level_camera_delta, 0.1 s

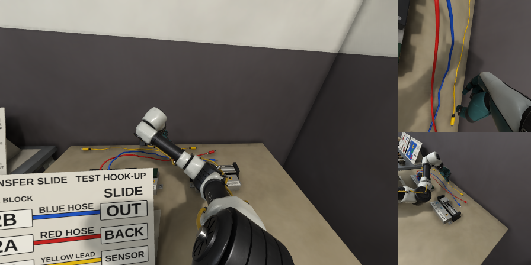R -134 458 637, 54 79 29, -74 28 61, 16, tips 15 25 124, 16 68 125, 6 44 74, -10 40 66, -22 39 60. Base. Head -67 29. Camera 562, 3 52 86, 100 -6 0

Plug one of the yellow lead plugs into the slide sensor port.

R522512515505520496499t500500500i500500500m500500500r500500500l500500500 B500500500 E501500
